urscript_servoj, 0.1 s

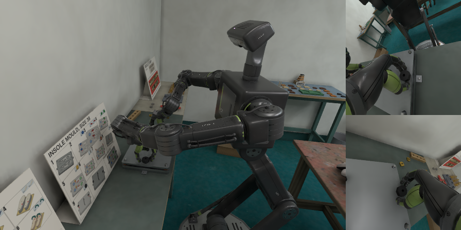R joints 67 62 -95 130 35 -99 123, 379 -300 63, -1 0 -100, 63 -78 -1, 42, tips 16 18 124, 24 75 126, 7 75 126, -10 41 60, -22 40 53. L joints 77 1 -95 52 117 -92 -113, 439 -28 62, 0 1 -100, 95 30 0, 38, tips 13 -20 123, 25 -73 125, 7 -73 126, -10 -43 56, -22 -42 51. Torso joints 433. Base. Camera 417 799 699, -10 -89 -44, -99 9 5
servoj([1.1767, 1.0837, -1.6521, 2.2774, 0.6124, -1.7331, 2.1438]) # right
rq_move(144) # right
set_thumb([0.016, 0.018, 0.124]) # right
set_index([0.024, 0.075, 0.126]) # right
set_middle([0.007, 0.075, 0.126]) # right
set_ring([-0.010, 0.041, 0.060]) # right
set_little([-0.022, 0.040, 0.053]) # right
servoj([1.3493, 0.0170, -1.6507, 0.9113, 2.0388, -1.6131, -1.9659]) # left
rq_move(155) # left
set_thumb([0.013, -0.020, 0.123]) # left
set_index([0.025, -0.073, 0.125]) # left
set_middle([0.007, -0.073, 0.126]) # left
set_ring([-0.010, -0.043, 0.056]) # left
set_little([-0.022, -0.042, 0.051]) # left
set_torso([0.433])
set_base([0.000, 0.000, 0.0000])

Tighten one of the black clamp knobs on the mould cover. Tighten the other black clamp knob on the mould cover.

servoj([1.1897, 1.2761, -1.7122, 2.3444, 0.4633, -1.3402, 1.7118]) # right
rq_move(145) # right
set_thumb([0.015, 0.019, 0.124]) # right
set_middle([0.007, 0.076, 0.126]) # right
set_ring([-0.010, 0.041, 0.062]) # right
set_little([-0.021, 0.039, 0.057]) # right
servoj([1.3340, 0.2054, -1.6280, 1.1690, 2.0508, -1.3055, -1.5286]) # left
rq_move(149) # left
set_thumb([0.014, -0.019, 0.124]) # left
set_index([0.024, -0.074, 0.126]) # left
set_middle([0.007, -0.075, 0.126]) # left
set_ring([-0.010, -0.041, 0.062]) # left
set_little([-0.021, -0.040, 0.055]) # left
set_base([0.000, 0.000, -0.0001])
